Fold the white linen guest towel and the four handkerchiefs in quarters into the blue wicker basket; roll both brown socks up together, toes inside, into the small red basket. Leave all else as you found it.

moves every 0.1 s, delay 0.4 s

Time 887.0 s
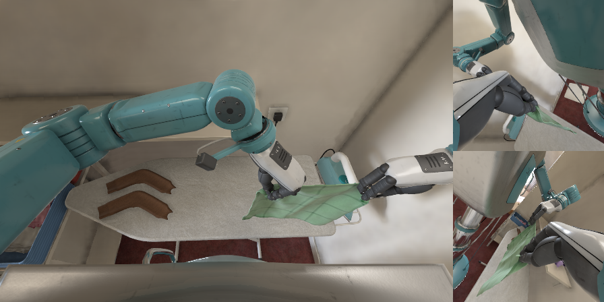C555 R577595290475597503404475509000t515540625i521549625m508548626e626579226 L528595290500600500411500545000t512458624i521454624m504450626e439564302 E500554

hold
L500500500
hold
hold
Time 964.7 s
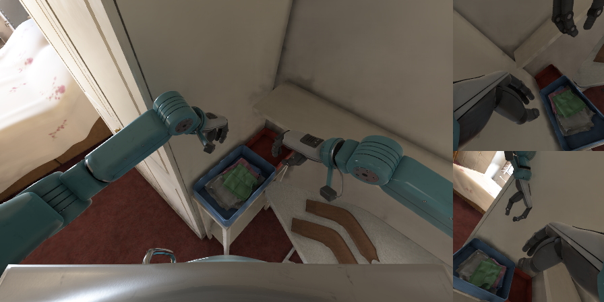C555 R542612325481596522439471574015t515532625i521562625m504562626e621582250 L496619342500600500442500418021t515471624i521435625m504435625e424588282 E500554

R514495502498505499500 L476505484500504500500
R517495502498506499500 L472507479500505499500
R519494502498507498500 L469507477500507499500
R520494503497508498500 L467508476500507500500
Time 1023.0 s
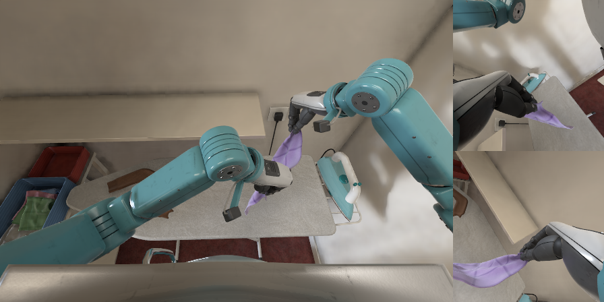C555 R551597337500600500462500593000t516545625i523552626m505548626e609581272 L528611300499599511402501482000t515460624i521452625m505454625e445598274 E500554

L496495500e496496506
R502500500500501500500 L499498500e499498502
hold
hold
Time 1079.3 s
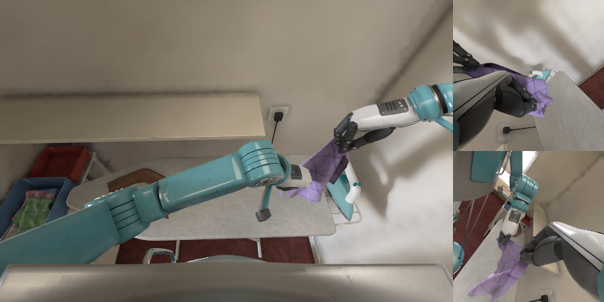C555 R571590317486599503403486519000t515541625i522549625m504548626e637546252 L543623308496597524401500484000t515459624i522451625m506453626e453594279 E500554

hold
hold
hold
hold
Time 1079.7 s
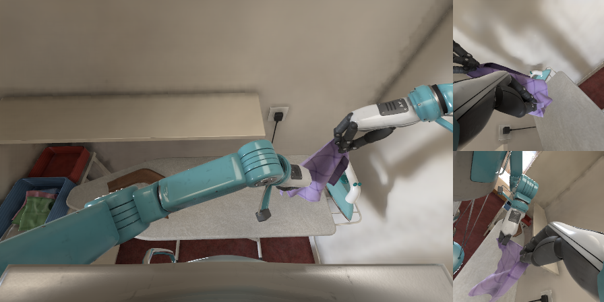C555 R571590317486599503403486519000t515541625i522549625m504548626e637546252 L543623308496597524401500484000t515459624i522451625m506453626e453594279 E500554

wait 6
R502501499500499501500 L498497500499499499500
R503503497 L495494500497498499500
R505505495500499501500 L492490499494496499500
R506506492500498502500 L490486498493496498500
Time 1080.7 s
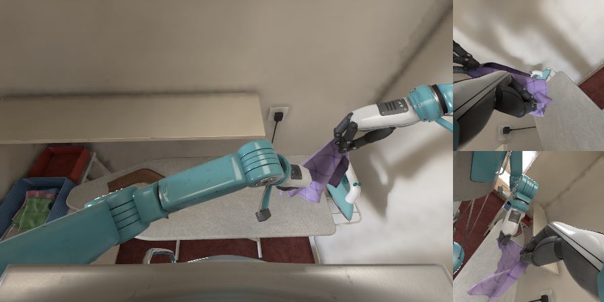C555 R571590317486599503403486519000t515541625i522549625m504548626e637546252 L543623308496597524401500484000t515459624i522451625m506453626e453594279 E500554

R507507489500497502500 L488484498492495498500
R507508488500497502500 L487483497490494498500
R507510487500497502500 L487481495489494498500
R506510485500497502500 L488481494490495498500
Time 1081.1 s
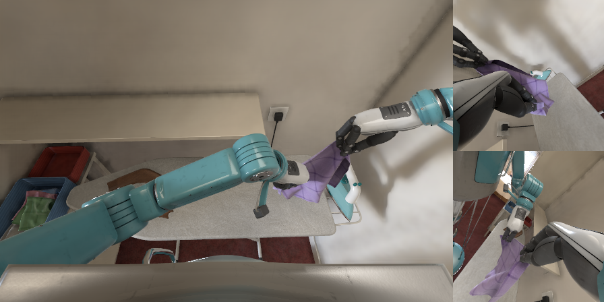C555 R572591315484599503403484517000t515541625i522549625m504548626e637546250 L540619308497598518402501480000t515459624i522451625m506453626e452594279 E500554

R505510484500498503500 L490481493494502499500
R504510483500499503500 L491482492498510500500
R503510483500499503500 L493483492500512500500
R503509485500499502500 L494485492500511500500
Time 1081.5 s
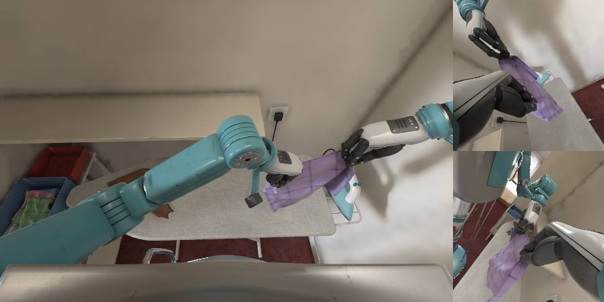C555 R575595309481598503403481512000t515541625i522549625m504548626e638543246 L535611305499600504404501472000t515459624i521451625m506453626e450593280 E500554

R502506489500499502500 L496489493499509501500
R501504491 L498493495499506500500
L499496497500503500500
R501501499
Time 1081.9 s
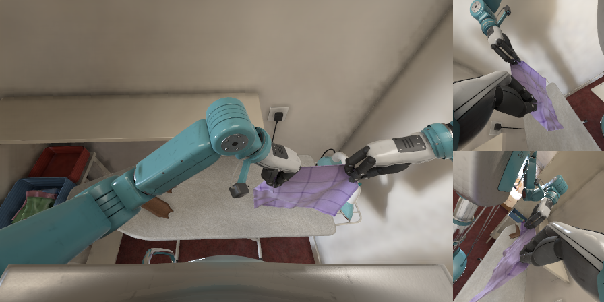C555 R576599303477597502403477510000t515541625i522549625m504548626e639539241 L532604302501600501402501482000t515459624i521451625m506453626e448591283 E500554

hold
hold
hold
hold
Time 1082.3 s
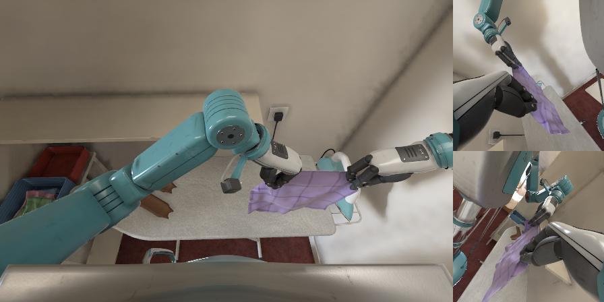C555 R577601299475597502404475509000t515541625i522549625m504548626e640536239 L531601300500600501400500492000t515459624i521451625m506452626e447590285 E500554

hold
R500500500
hold
hold
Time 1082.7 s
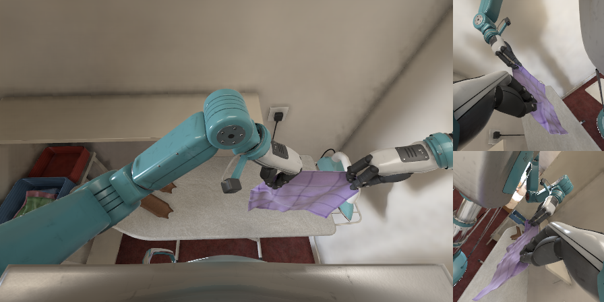C555 R577601299475597502404475509000t515541625i522549625m504548626e640537239 L531601300500600500400500492000t515459624i521451625m506452626e448590285 E500554

hold
hold
hold
hold
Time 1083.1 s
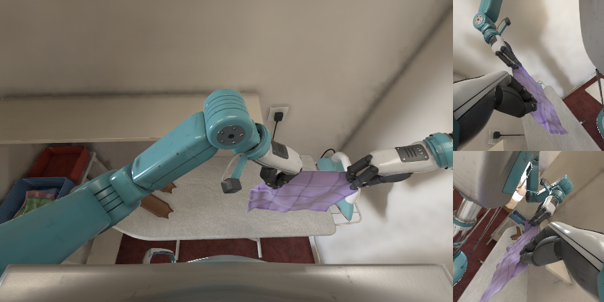C555 R577601299475597502404475509000t515541625i522549625m504548626e640537239 L531601300500600500400500492000t515459624i521451625m506452626e448590285 E500554

hold
hold
hold
hold
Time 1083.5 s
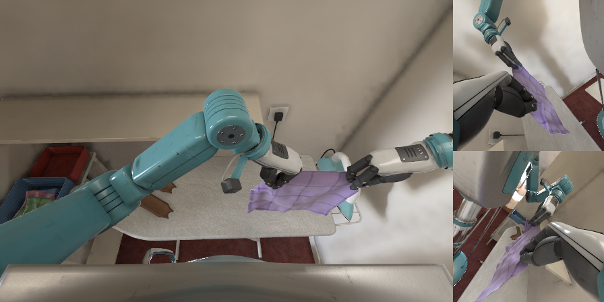C555 R577601299475597502404475509000t515541625i522549625m504548626e640537239 L531601300500600500400500492000t515459624i521451625m506452626e448590285 E500554

hold
hold
hold
hold
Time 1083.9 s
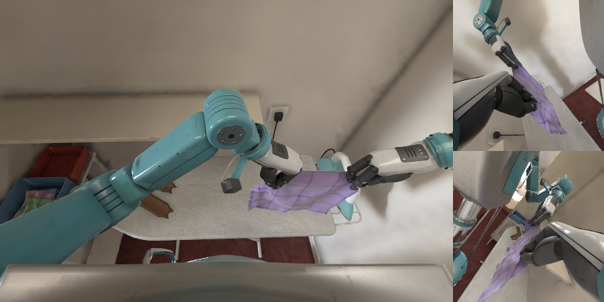C555 R577601299475597502404475509000t515541625i522549625m504548626e640537239 L531601300500600500400500492000t515459624i521451625m506452626e448590285 E500554

hold
hold
hold
R500500497 L499500498500501500500
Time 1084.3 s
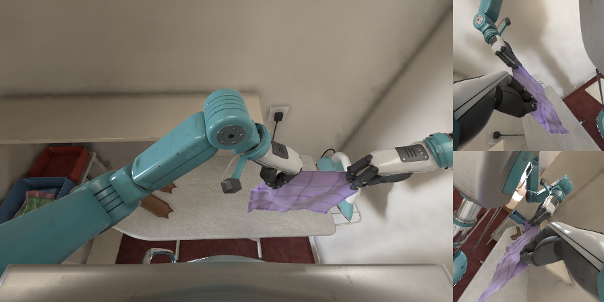C555 R577601299475597502404475509000t515541625i522549625m504548626e640537239 L531601300500600500400500492000t515459624i521451625m506452626e448590285 E500554

R500500494 L499500495500503500500
R501499491 L499500491500506500500
R500499488 L499499487500508500500
R500499485 L499499485499510500500
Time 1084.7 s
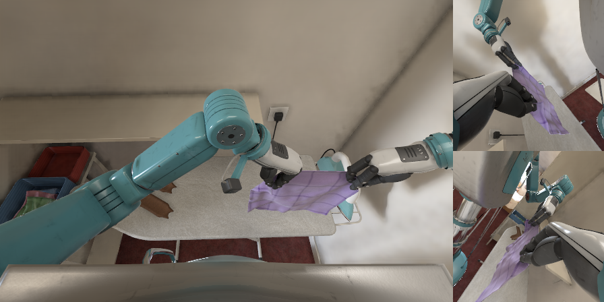C555 R577601299475597502404475509000t515541625i522549625m504548626e640537239 L531601300500600500400500492000t515459624i521451625m506452626e448590285 E500554

R501499483 L499499484499511500500
R501498483 L500499483500512500500
R500499483 L500499483500512500500e499496505
R500499485 L499499485500510500500e496493507
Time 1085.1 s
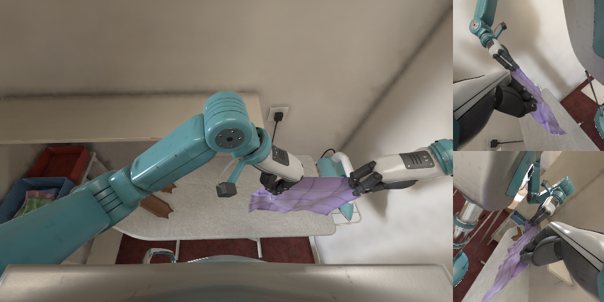C555 R577601295475597502404475509000t515541625i522549625m504548626e640533236 L530601295500600500400500502000t515459624i521451625m506452626e447590284 E500554

R500499487 L499499487499509500500e497493506
R500499490 L499499490499507500500e499496504
R500500493 L499500493500504500500
R500499496 L500500497500502500500
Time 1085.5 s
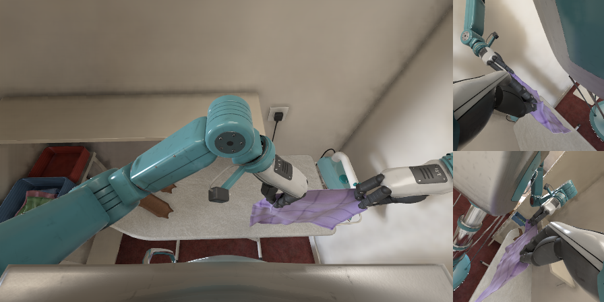C555 R577600287476597502404475509000t515541625i522549625m504548626e639527232 L530600288500600500402500520000t515459624i521451625m506452626e447589285 E500554

hold
L500500500
hold
hold
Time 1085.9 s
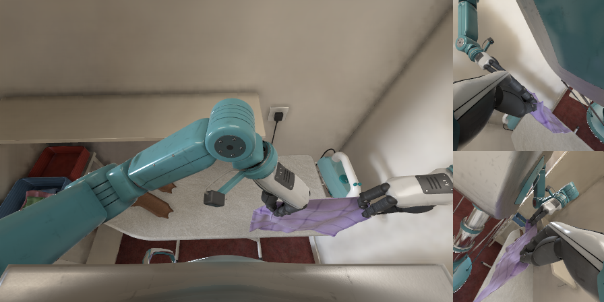C555 R577600283475597502404475509000t515541625i522549625m504548626e639523229 L530600284500600500404500528000t515459624i521451625m506452626e446587287 E500554

R500501500
R500504500e500502501 L500504500e499502502
R501509500e500508500 L500509500e498505504
R501514501e500515499 L500514500e498510504
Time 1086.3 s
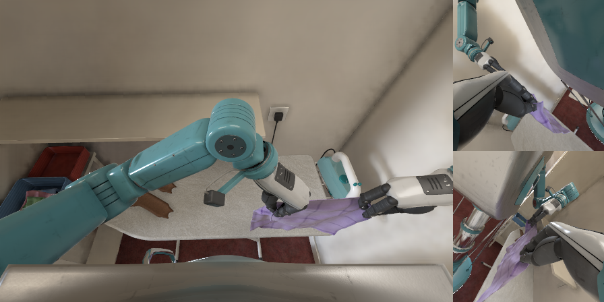C555 R577600283475597502404475509000t515541625i522549625m504548626e639523229 L530600284500600500404500528000t515459624i521451625m506452626e446587287 E500554

R500518501e500520499 L500518500e498514504
R500523500e500523499 L500523500e497518503
R500527500e501525500 L500526500e496520502
R500525500e500524500 L500525500e497520502
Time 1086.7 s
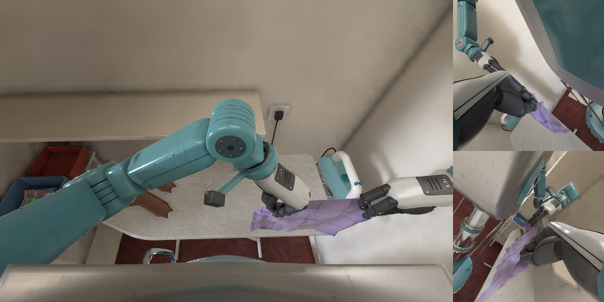C555 R577600283475597502404475510000t515541625i522549625m504548626e639523229 L530600284500600500404500528000t515459624i521451625m506452626e446587288 E500554

R500522500e500522499 L500522500e499520502
R500520500e500521499 L500521500e499519502
R500520500e500520500 L500521500e499518502
R500520500e500519500 L500520501e499518502
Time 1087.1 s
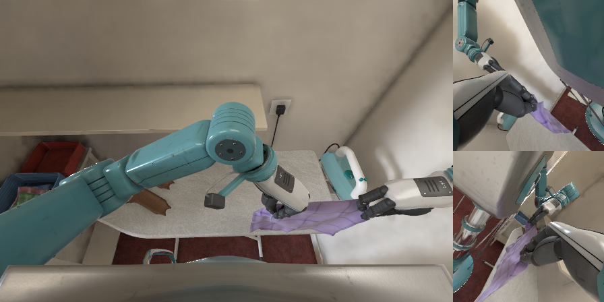C555 R577602283475597502404475509000t515541625i522549625m504548626e639523229 L530602283500600500404500528000t515459624i521451625m506452626e444584289 E500554

R500519500e500519500 L500518500e500518503
R500520500e500519499 L500520500e499519503
R500521500e500521500 L500522500e499520502
R500520500e500520500 L499520500e500519502
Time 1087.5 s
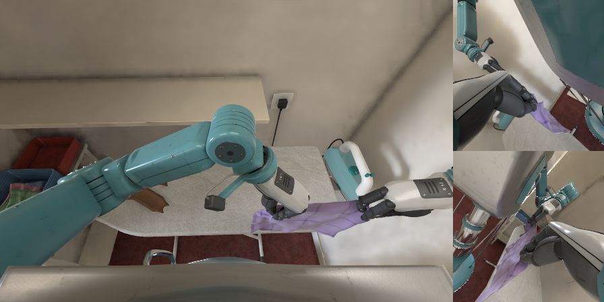C555 R577602282475597502404475509000t515541625i522549625m504548626e639523228 L530602283500600500404500528000t515459624i521452625m506452626e444584289 E500554

R500518500e500518500 L499518500e500518503
R500519500e500519500 L500519500e500519503
R500521500e500520500 L500520500e500519503
R500520500e500520500 L500520500e500519503
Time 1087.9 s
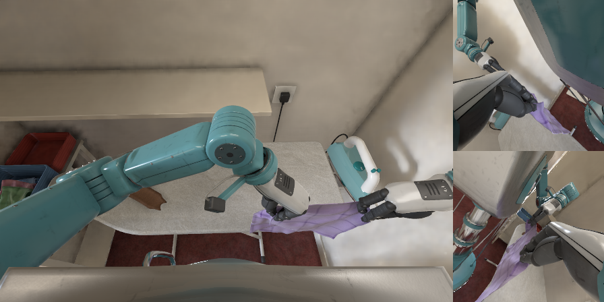C555 R577602282475597502404475509000t515541625i522549625m504548626e639523228 L530602282500600500404500528000t515459624i521452625m506452626e443583289 E500554

R500520500e500519500 L500520500e500519503
R500520500e500519500 L500520500e500519503
R500520500e500519501 L500520500e499519503
R500519500e500518500 L500519500e500518504
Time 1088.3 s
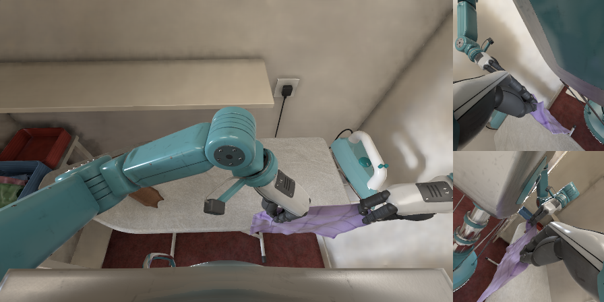C555 R577602281475597502404475510000t515541625i522549625m504548626e639523227 L530602281500600500404500528000t514459624i521452625m506452626e443583290 E500554

R500519500e499518499 L500518500e500518505
R501516500e499517498 L500516500e501517506
R501511500e499514497 L500512500e501513506
R500506500 L500506499e500506504
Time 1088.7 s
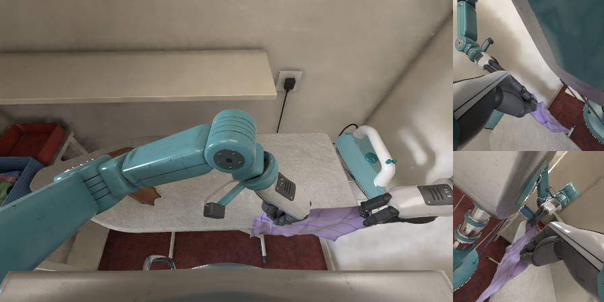C555 R577602279475597502404475509000t515541625i522549625m504548626e639523226 L530602280500600500404500528000t514459624i521452625m506452626e443582290 E500554

hold
L500500500
hold
hold
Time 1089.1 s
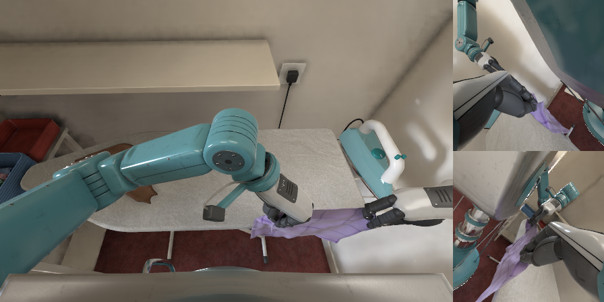C555 R577600278475597502404475510000t515541625i522549625m504548626e638522223 L530600279500600500404500528000t514459624i521452625m506452626e443582291 E500554

R500500500
hold
hold
hold
hold
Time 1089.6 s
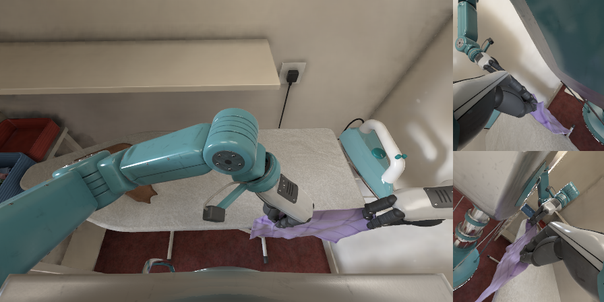C555 R577600278475597502404475509000t515541625i522549625m504548626e638522223 L530600279500600500404500528000t514459624i521452625m506452626e443582291 E500554

hold
R500504501 L500504500
R500509501501500500500 L500509501
R500515502 L500515503501501500500
R500518504501500499500 L499519504
R500521507 L499521506501500500500
R500522509501500499500 L500522508
R501522510501500499500 L500522509502500500500
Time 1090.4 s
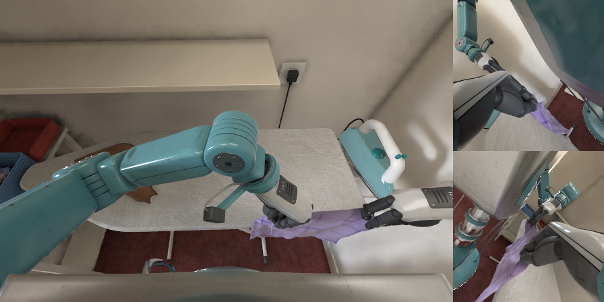C555 R577601278475597502404475509000t515541625i522549625m504548626e639523224 L530601279500600500404500528000t514459624i521452625m506452626e443582290 E500554

R501520510502499499500 L500520511
R500517511 L500518512502500500500
R500515513501500499500 L500516512
R500514515502500498500 L500514514502500500500
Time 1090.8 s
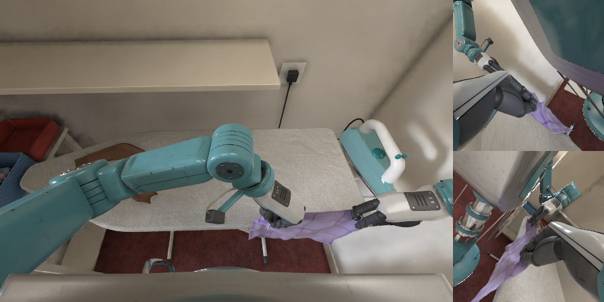C555 R577610281476597504403476509000t515541625i522549625m504548626e640529229 L530610281500600501404500529000t514459624i521452625m506452626e440585288 E500554

R500512516503500499500 L500512516503499500500
R501511518503500499500 L500511519503499500500
R501510521503500499500 L500510521503499500500
R500509523 L500509523503499499500
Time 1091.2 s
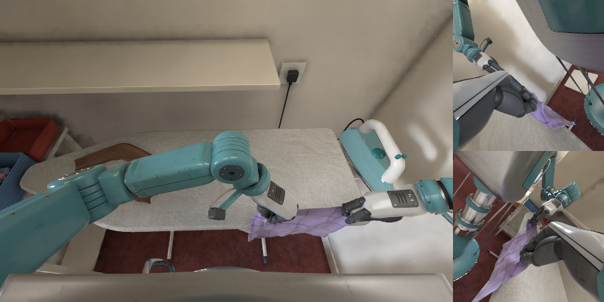C555 R577618286477597506403477507000t515541625i522549625m504548626e640536234 L530618286500600504404499529000t514459624i521452625m506452626e439587286 E500554

R500508524503501499500 L500507523503499499500
R500506524503501499500 L500506523503499500500
R500504523503500499500 L501504523503498500500
R501502522 L500503523
